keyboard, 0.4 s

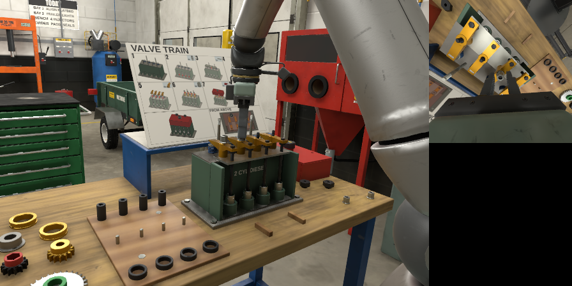R 75 173 764, 0 100 1, -12 1 -99, 26. Base. Camera 366, 1 26 97, 100 -4 0

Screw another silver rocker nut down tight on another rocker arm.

> d65 r15 s6 q22 l1
